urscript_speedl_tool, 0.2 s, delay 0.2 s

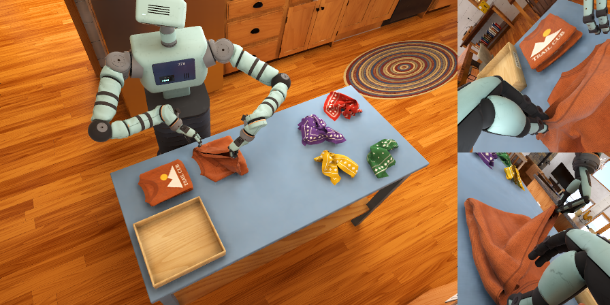R -130 1184 869, 24 96 -11, 84 -27 -47, 50, tips 13 8 104, 18 70 105, 3 71 105. L 60 1127 765, 3 100 2, 81 -4 59, 0, tips 12 -35 105, 19 -42 106, 4 -38 104. Base. Camera 2098, 2 82 57, 100 -3 0

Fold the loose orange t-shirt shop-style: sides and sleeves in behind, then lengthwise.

speedl(in_tool([-0.006, -0.004, -0.007, -0.32, 0.09, -0.34]), a=5) # right
rq_move(96) # right
set_thumb([0.000, 0.000, 0.000]) # right
set_index([0.000, 0.000, 0.000]) # right
set_middle([0.000, 0.000, 0.000]) # right
speedl(in_tool([0.009, 0.084, -0.040, 0.06, -0.02, 0.00]), a=5) # left
rq_move(254) # left
set_thumb([0.000, 0.000, 0.000]) # left
set_index([0.000, 0.000, 0.000]) # left
set_middle([0.000, 0.000, 0.000]) # left
set_base([0.000, 0.000, 0.00])
